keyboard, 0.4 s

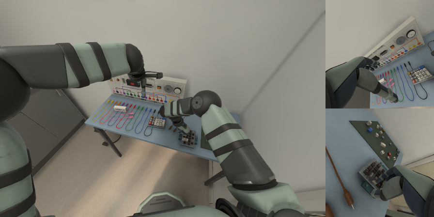R 133 641 381, -11 99 6, 95 12 -29, 13, tips 12 20 105, 13 55 104, 5 36 62, -9 34 55. L -93 324 433, 0 100 0, 13 0 -99, 81, tips 13 10 103, 18 -89 104, 3 -89 105, -11 -90 102. Base. Camera 686, 0 73 68, 100 0 0

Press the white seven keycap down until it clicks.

R> d2 r26 w2 z12 L> d1 f1 w2
